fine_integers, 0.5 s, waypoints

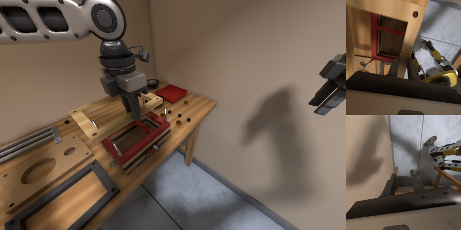R 390 -413 1114, 0 0 -100, -88 47 0, 37. L 383 113 1095, -1 0 -100, -64 -76 1, 22. Base. Head 0 40. Camera 125 0 1304, 77 0 -64, 0 -100 0
38966,-41268,111442,-16123,26918,34,3653,38307,11321,109465,29472,-10760,-67,2154,0,0,0,-17,6996

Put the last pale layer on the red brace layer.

38969,-41283,111432,-16124,26916,39,3653,39420,8867,106408,29511,-10788,-24,0,-27,-1,-2,-19,6996
